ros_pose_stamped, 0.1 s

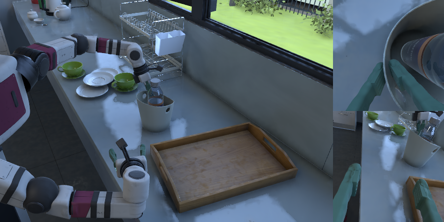R 427 126 161, -46 84 -29, 88 48 0, 85. L 368 565 114, 32 3 -95, 50 -86 14, 3. Camera 727 -534 794, -21 81 -55, 97 26 1
right_pose: {position: {x: 0.4269, y: 0.1256, z: 0.1606}, orientation: {x: -0.411, y: -0.688, z: -0.304, w: 0.514}}
right_gripper: {position: 0.0850}
left_pose: {position: {x: 0.3679, y: 0.5655, z: 0.1136}, orientation: {x: 0.950, y: 0.267, z: 0.160, w: 0.029}}
left_gripper: {position: 0.0035}

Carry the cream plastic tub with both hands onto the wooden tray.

right_pose: {position: {x: 0.4267, y: 0.1225, z: 0.1594}, orientation: {x: -0.415, y: -0.683, z: -0.311, w: 0.514}}
left_pose: {position: {x: 0.3556, y: 0.5274, z: 0.1144}, orientation: {x: 0.955, y: 0.251, z: 0.155, w: 0.036}}
left_gripper: {position: 0.0000}
